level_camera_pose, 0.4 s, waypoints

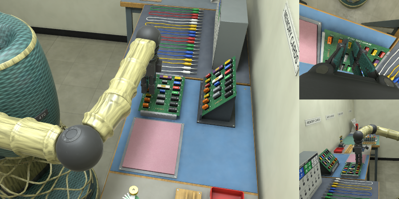R -4 840 940, 0 100 0, 17 0 99, 16. Camera 911, 0 69 72, 100 0 0
R499710485500600500517500599016

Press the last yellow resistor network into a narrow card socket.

R503695485500600500517500599056
